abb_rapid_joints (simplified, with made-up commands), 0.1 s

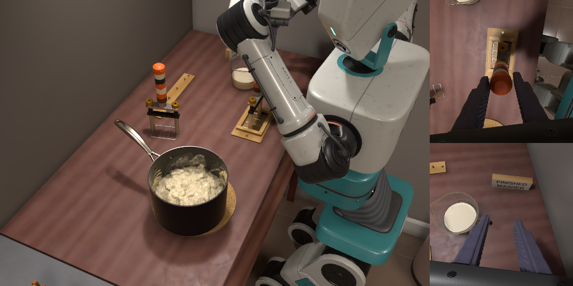R joints 136 83 -110 131 -97 88 57, 431 -362 211, 55 -10 -83, -18 -98 0, 40. L joints 135 -5 -103 77 -43 87 7, 360 -94 252, 0 0 -100, -93 -36 0, 39. Torso joints 326. Base. Camera -90 881 941, 38 -61 -69, -85 -53 0
T_ROB_R: MoveAbsJ [136.5,82.8,-109.8,131.5,-97.2,88.2,57.3], v10, fine, tool0;
T_ROB_R: g_MoveTo 39.6;
T_ROB_L: MoveAbsJ [134.7,-5.3,-102.9,76.9,-42.7,86.6,6.8], v10, fine, tool0;
T_ROB_L: g_MoveTo 38.5;
Set_torso [325.9];
Set_base [0.0,0.0,0.0];

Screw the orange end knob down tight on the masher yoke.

T_ROB_L: MoveAbsJ [138.2,-6.1,-107.1,77.1,-38.1,84.1,30.6], v200, fine, tool0;
